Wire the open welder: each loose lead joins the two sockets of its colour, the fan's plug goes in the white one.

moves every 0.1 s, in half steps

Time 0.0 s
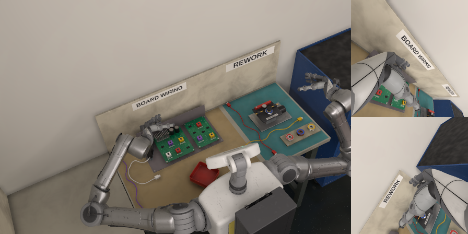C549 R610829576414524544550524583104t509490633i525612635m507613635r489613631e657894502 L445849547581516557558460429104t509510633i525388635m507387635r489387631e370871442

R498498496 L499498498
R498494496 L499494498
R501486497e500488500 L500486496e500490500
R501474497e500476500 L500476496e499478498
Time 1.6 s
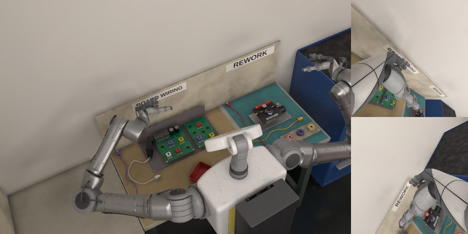C549 R610799576414524544550524583104t509490633i525612635m507613635r489613631e657865503 L446819547581516557558460429104t509510633i525388635m507387635r489387631e370843443

R498458496e501460502 L498458496e500460500
R500460496e498464501 L498460496e500464500
R500460496e498462501 L498460496e500462500
R499458498e500460500 L501458497e500460500
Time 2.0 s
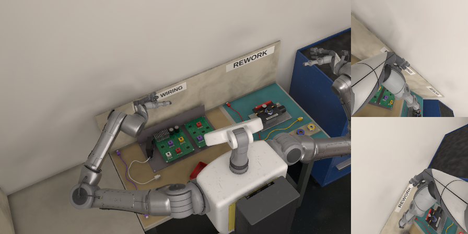C549 R610790576414524544550524583104t509490633i525612635m507613635r489613631e657857503 L445810547581516557558460429104t509510633i525388635m507387635r489387631e370834443

R499458498e500460500 L501460497e500462500
R500464496e498466496 L500466496e501466497
R500476496e497478495 L498476496e501474497
R498488496 L498488496
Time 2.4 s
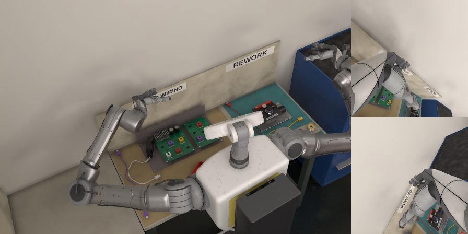C549 R610784576414524544550524583104t509490633i525612635m507613635r489613631e657849502 L445804547581516557558460429104t509510633i525388635m507387635r489387631e370826442

hold
hold
hold
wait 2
R498498496
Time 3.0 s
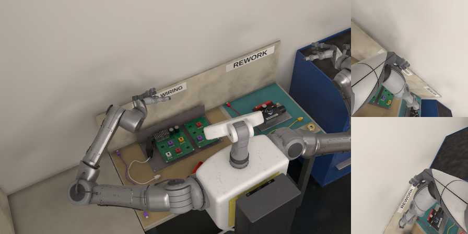C549 R610784576414524544550524583104t509490633i525612635m507613635r489613631e657849502 L445804547581516557558460429104t509510633i525388635m507387635r489387631e370826442

R492498502500498500500
R482500509502496499500
R473502517502492499500e493500522
R465506523501490497500e491500530
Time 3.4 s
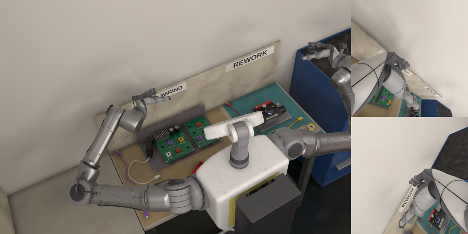C549 R606785578412524541547524585104t509490633i525612635m507613635r489613631e656849505 L445804547581516557558460429104t509510633i525388635m507387635r489387631e370826442

R454508529501488497500e488498533
R444508531501486497500e486496539
R432510533503484496500e483496545
R422512536502482495500e484494547
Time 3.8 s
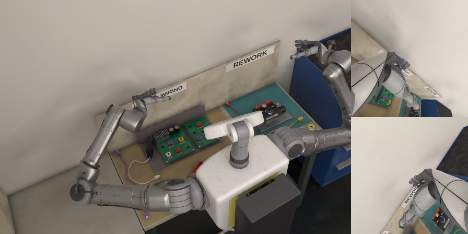C549 R594787586409526532538522590104t509490633i525612635m507613635r489613631e653849513 L445804547581516557558460429104t509510633i525388635m507387635r489387631e370826442

R413512536503480494500e481490550
R403516535503478494500e477490555
R395518532504478491500e474486559
R389520529505476488500e472482560
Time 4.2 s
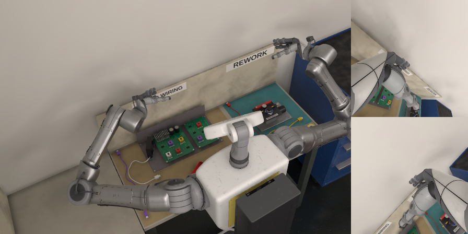C549 R573791594407531517523518595104t509490633i525612635m507613635r489613631e649846525 L445804547581516557558460429104t509510633i525388635m507387635r489387631e370826442

R381522524507476487500e469480561
R379526518507476487500e470476559
R378532512507474487500e469472557
R381536506509474486500e470470551
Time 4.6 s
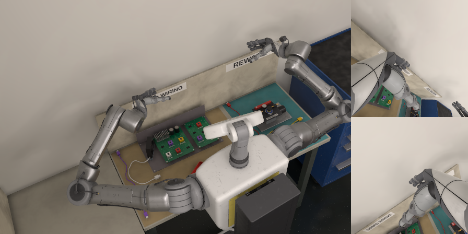C549 R546798598409540500506513599104t509490633i525612635m507613635r489613631e642841537 L445804547581516557558460429104t509510633i525388635m507387635r489387631e370826442

R385540499510476484500
R391544494510476484500
R398548490511476483500e468464546
R406554488510478481500e474456541
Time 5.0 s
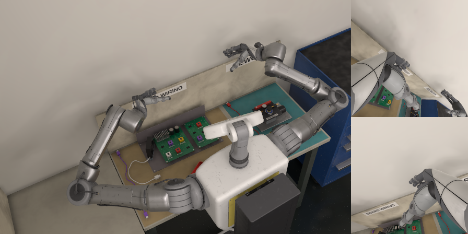C549 R522809598416553487488506599104t509490633i525612635m507613635r489613631e635833548 L445804547581516557558460429104t509510633i525388635m507387635r489387631e370826442

R418556486510478481500e474454536
R431558484511480483500e477456530
R442562485511482483500e475458526
R454564486510482481500e476460524
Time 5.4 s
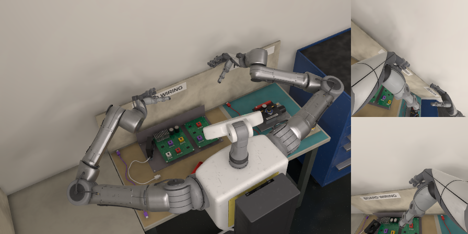C549 R507823595427565479473501596104t509490633i525612635m507613635r489613631e630823555 L445804547581516557558460429104t509510633i525388635m507387635r489387631e370826442

R466562486510484481500e482460521
R476562488510486484500e485462515
R486558491508486485500e487462514
R494554492508488485500e489464510
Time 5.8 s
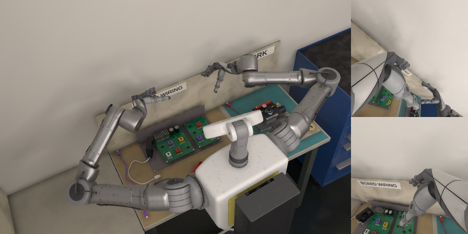C549 R501837593439576476462499592104t509490633i525612635m507613635r489613631e628813558 L445803547581516557558460429104t509510633i525388635m507387635r489387631e370825442

R501554493506490486500e490472507
R507544496507490487500e493468504
R510542497505492488500e493472504
R512536496503494489500e493478504
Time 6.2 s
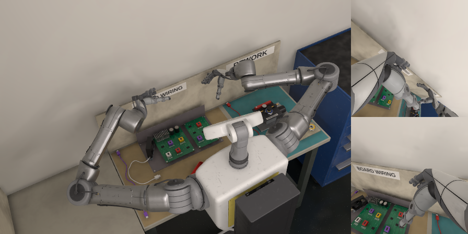C549 R502849592449582475455499589104t509490633i525612635m507613635r489613631e627807558 L445804547581516557558460429104t509510633i525388635m507387635r489387631e370826442

R512530498504494491500e495482503
R512526498503494494500e498488501
R510520497502496495500e495492503
R510514497502498495500e496492502
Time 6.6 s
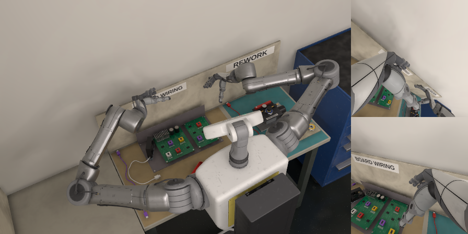C549 R505855592455586475451500587104t509490633i525612635m507613635r489613631e626803558 L445804547581516557558460429104t509510633i525388635m507387635r489387631e370826442

R506508499e495496503
hold
hold
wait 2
R502498495
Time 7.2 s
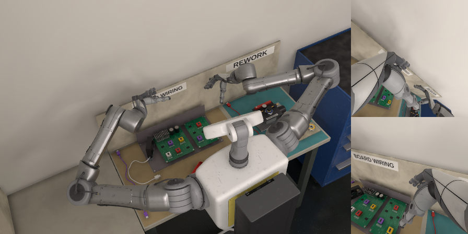C549 R506857592456586475451500587104t509490633i525612635m507613635r489613631e626802558 L445804547581516557558460429104t509510633i525388635m507387635r489387631e370826442

R502496495
hold
R501498497
hold
hold
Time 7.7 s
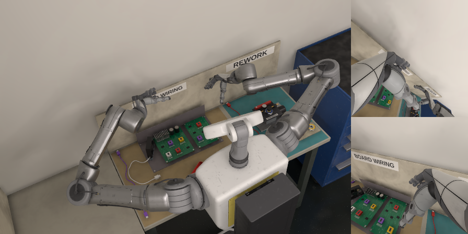C549 R506856592456586475451500587104t509490633i525612635m507613635r489613631e627802558 L445804547581516557558460429104t509510633i525388635m507387635r489387631e370826442

B499498497
B493490487
B485477471
B476466456
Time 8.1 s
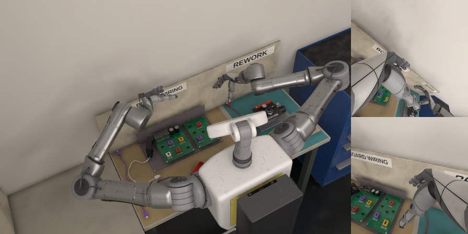C549 R522856592456587478456500590104t509490633i525612635m507613635r489613631e638802553 L458804551584515552553459426104t509510633i525388635m507387635r489387631e376825448

B471459445
B468456441
B470457444
B475464452
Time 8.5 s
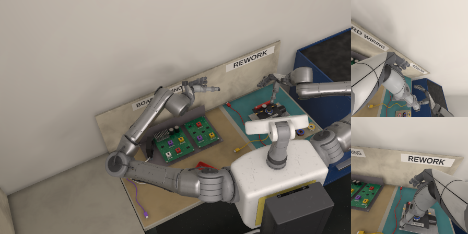C549 R575856587451586486473500596104t509490633i525612635m507613635r489613631e679802529 L506803557592516537540460418104t509510633i525388635m507387635r489387631e403825470

B482474464
B490486481
hold
hold
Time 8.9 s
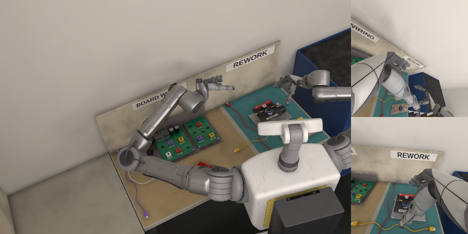C549 R587856584451586489477500597104t509490633i525612635m507613635r489613631e693803518 L516804558593516532536460416104t509510633i525388635m507387635r489387631e415826477

hold
hold
hold
hold
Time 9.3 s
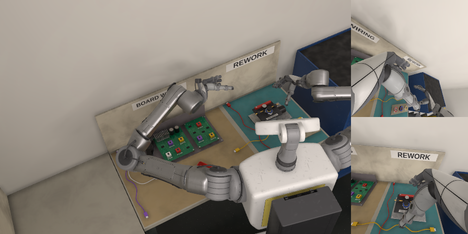C549 R587856584451586489477500597104t509490633i525612635m507613635r489613631e693802518 L517803558593516532536460416104t509510633i525388635m507387635r489387631e415826478

hold
hold
hold
Li498500500m499509500r500503500
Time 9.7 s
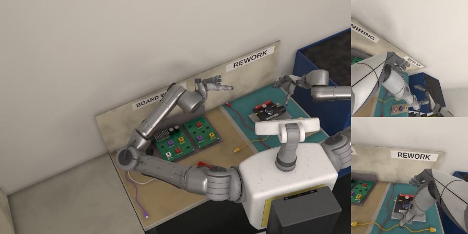C549 R587857584451586489477500597104t509490633i525612635m507613635r489613631e693802518 L516804558593516532536460416104t509510633i525388635m506388635r489387631e415826478

Li496500500m499532493r499526500
Li493500500m499556471r499558481
Li494500500m501550453r500562454
Li496500500m502529455r501537446
